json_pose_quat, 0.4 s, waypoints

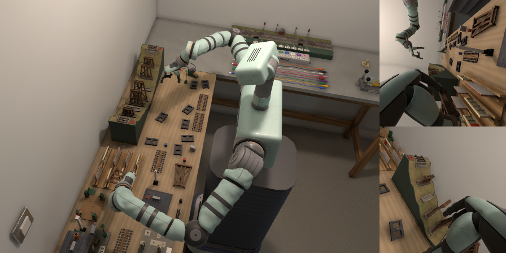R 429 -261 231, 0 -1 -100, 97 26 0, 49, tips 13 -3 104, 12 82 105, 5 36 62. L 503 274 143, 47 -36 -81, 29 93 -24, 32, tips 12 -10 105, 14 -70 105, 6 -38 52. Base. Camera 188 978 1394, 6 -64 -76, -98 -18 7
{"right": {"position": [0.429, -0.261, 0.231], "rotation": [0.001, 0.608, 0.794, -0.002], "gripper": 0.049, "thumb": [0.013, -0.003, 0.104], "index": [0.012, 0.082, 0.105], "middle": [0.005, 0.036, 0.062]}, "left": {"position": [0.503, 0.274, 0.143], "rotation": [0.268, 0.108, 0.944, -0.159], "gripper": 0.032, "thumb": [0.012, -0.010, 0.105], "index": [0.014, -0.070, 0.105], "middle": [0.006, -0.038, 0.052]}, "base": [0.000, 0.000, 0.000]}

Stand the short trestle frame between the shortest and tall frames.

{"right": {"position": [0.429, -0.262, 0.231], "thumb": [0.012, -0.003, 0.105]}, "left": {"position": [0.525, 0.177, 0.204], "rotation": [0.159, -0.081, 0.961, -0.209], "gripper": 0.016, "thumb": [0.015, -0.039, 0.098], "index": [0.016, -0.041, 0.099]}}
